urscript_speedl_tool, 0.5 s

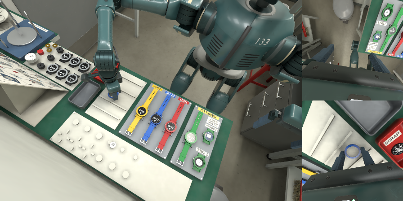R -115 614 355, -1 100 1, -44 -1 90, 48. L 428 443 132, 0 100 0, -86 0 51, 110. Base. Camera 622, 8 88 46, 100 -9 0

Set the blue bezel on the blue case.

speedl(in_tool([-0.001, -0.002, -0.040, 0.00, 0.00, 0.02]), a=5) # right
rq_move(156) # right
speedl(in_tool([0.000, 0.000, 0.000, 0.00, 0.00, 0.00]), a=5) # left
rq_move(0) # left
set_base([0.000, 0.000, 0.000])
